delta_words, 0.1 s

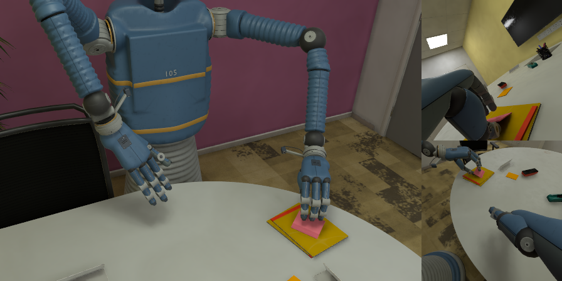R -243 877 1217, -9 86 51, 71 41 -57, 43, tips 92 166 118, 46 225 160, 8 245 163, -30 232 155. L 381 998 1114, -8 82 -57, 11 57 81, 33, tips 26 -46 198, 37 -104 199, 7 -104 199, -22 -105 194. Camera 1051, 2 53 85, 100 -3 0

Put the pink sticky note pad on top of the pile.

R right 0 tipaway 0 close 1t499500500i501504494 L right 4 up 11 away 22 tipaway 11 tipright 2 open 7t500505500i500497500m500497500r500496500
